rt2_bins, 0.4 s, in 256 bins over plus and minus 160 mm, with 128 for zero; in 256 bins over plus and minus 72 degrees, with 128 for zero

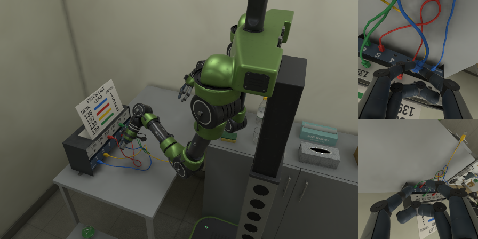R 433 -341 1136, 36 51 -78, -58 78 24, 4, tips 0 -21 146, 12 23 146, -12 -22 97. L 591 68 1049, 55 -5 -84, -22 96 -19, 0, tips 0 10 145, 12 -13 143, -12 22 97. Base. Camera -89 918 1998, 31 -74 -60, -92 -39 0

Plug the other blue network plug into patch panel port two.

0 128 128 128 128 128 128 246 128 128 128 128 128 128 128 128 128 168 140 126 128 127 143 255 128 128 128 128 128 128 128 128 128 128 128 128
